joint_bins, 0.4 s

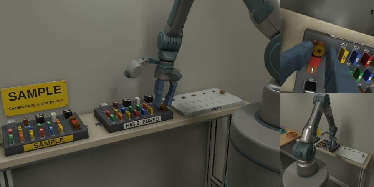R joints 1 40 114 22 26 -10, 537 29 46, 4 16 -99, 18 97 17, 29. Torso joints 264. Base. Camera -323 745 489, 76 -55 -34, -59 -80 -2

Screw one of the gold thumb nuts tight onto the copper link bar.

132 126 134 131 125 121 71 128 128 128 128
